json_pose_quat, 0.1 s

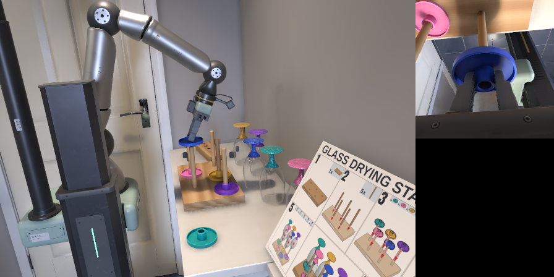R 41 -309 217, 1 42 -91, -100 3 0, 25. Base. Camera -923 -211 489, 95 -15 -28, -18 -98 -8
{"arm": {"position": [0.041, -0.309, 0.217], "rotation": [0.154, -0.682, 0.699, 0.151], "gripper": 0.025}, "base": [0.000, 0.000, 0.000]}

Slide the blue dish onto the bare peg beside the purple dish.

{"arm": {"position": [0.041, -0.309, 0.206], "gripper": 0.000}}
